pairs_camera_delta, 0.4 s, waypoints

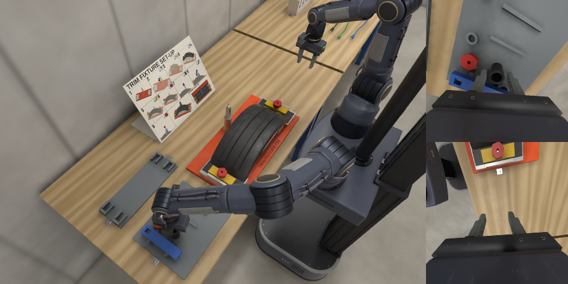R 411 -352 1296, 1 60 80, -76 -52 39, 50. L -135 306 1016, 1 59 80, 97 20 -16, 46. Base. Camera 1046, -1 -60 -80

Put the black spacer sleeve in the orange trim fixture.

R: position x=+0 y=+0 z=+0 rotation rx=-0.1 ry=+0.1 rz=+0.3 | L: position x=-1 y=+4 z=+4 rotation rx=+0.0 ry=-0.1 rz=+0.0 | base forward=+0 left=+0 turn_left=+0.0
